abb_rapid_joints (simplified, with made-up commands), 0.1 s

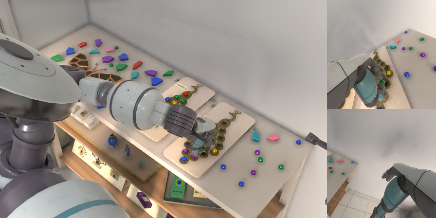R joints -22 112 44 113 73 -52 51, 719 -381 264, 0 0 -100, 100 0 0, 119, tips 21 -14 152, 30 130 154, 6 130 155. L joints 79 37 -72 118 24 -97 86, 665 70 36, 0 0 -100, -96 -29 0, 3, tips 24 -40 134, 28 -71 136, 9 -56 80. Torso joints 447. Base. Camera 2 -543 1083, 45 56 -69, 77 -64 -1
T_ROB_R: MoveAbsJ [-22.1,112.4,44.4,113.1,72.7,-51.7,50.9], v10, fine, tool0;
T_ROB_R: g_MoveTo 119.0;
T_ROB_R: Set_thumb [21.3,-13.5,151.9];
T_ROB_R: Set_index [30.0,129.6,153.6];
T_ROB_R: Set_middle [5.7,130.2,154.5];
T_ROB_L: MoveAbsJ [79.4,36.8,-72.2,117.8,24.2,-97.1,86.0], v10, fine, tool0;
T_ROB_L: g_MoveTo 3.2;
T_ROB_L: Set_thumb [24.4,-39.9,133.5];
T_ROB_L: Set_index [28.5,-71.1,136.1];
T_ROB_L: Set_middle [8.9,-55.9,79.7];
Set_torso [447.1];
Set_base [0.0,0.0,0.0];

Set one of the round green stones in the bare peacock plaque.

T_ROB_L: MoveAbsJ [79.1,36.0,-72.4,117.1,23.6,-97.0,86.1], v50, fine, tool0;
T_ROB_L: g_MoveTo 0.0;
T_ROB_L: Set_thumb [26.4,-57.9,125.6];
T_ROB_L: Set_index [30.5,-54.1,126.1];
T_ROB_L: Set_middle [8.8,-55.9,78.7];
